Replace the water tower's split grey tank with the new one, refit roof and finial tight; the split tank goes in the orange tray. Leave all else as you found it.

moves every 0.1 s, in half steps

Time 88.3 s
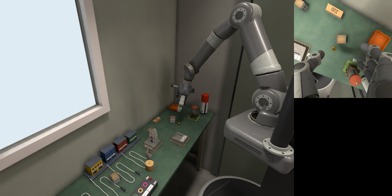C526 R556642512478597509525496597098t500436676i530557678m500557678r470557678e614503453

R525494579503534505500t500499500i500499500m500499500r500499500
R540498558503536505500t500509501i500493500m500493500r500493500
R558500528503536505500t500504500i500499500m500498500r500499500
R574500500505534507500t500505500
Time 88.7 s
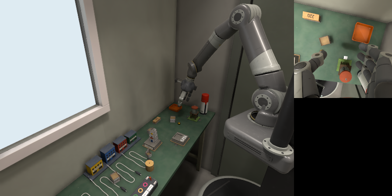C526 R565641525478596516550497587086t500442677i530552678m500552678r470552678e616503455

R585500477503534505500t500505500i500498500m500498500r500498500
R586502463505532504500t500515498i500492499m500492499r500492499
R575510464503528503500t500500499i500501500m500501500r500501500
R549520476502518501500m500504500
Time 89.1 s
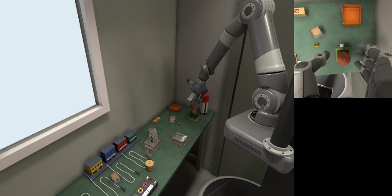C526 R583642518479595525569497572074t500451676i530548678m500548678r470548678e623498447

R526524488500508500500
hold
R501504498501500498500
hold
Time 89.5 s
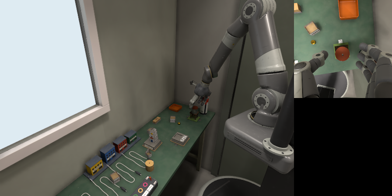C526 R586645517480594526572496569085t500445675i530553678m500553678r470553678e624498448

R500500500500500500500
hold
hold
R498514499
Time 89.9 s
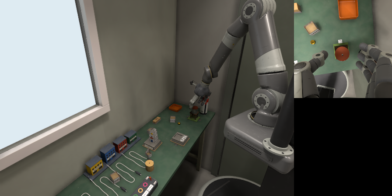C526 R586645517480594526572496569086t500444675i530553678m500553678r470553678e624498448

R498528499
R500536500
R500534500
R500528500
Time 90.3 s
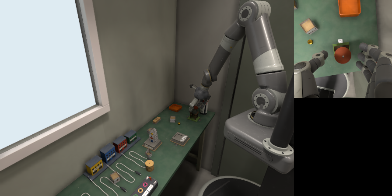C526 R586652517480595526572496569086t500444675i530553678m500553678r470553678e623501454

R500522500
R500512500
hold
hold
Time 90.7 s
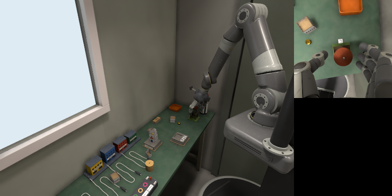C526 R586655517480594526572496569086t500444675i530553678m500553678r470553678e623503457

Rt500513501i500513500m500489500r500513500
Rt500523501m500485500
Rt500523500m500486500
Rm500487500
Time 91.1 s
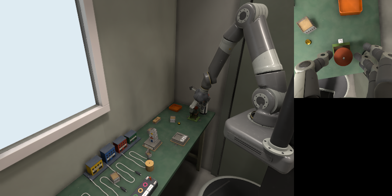C526 R586655517480594526572496569056t500462677i530565679m500541678r470565678e623503457

Rm500488500r500502500
hold
Rt500504500
Rt500505499m500494499
Rt500507499m500492499
Rt500508498m500489498
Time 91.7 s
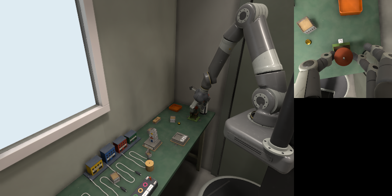C526 R586655517480594526572496569039t500469676i530566678m500530679r470566678e623503457

Rm500487497
Rt500509497m500486496
R502496501m500485496
R502480501
R500460500
R500442500
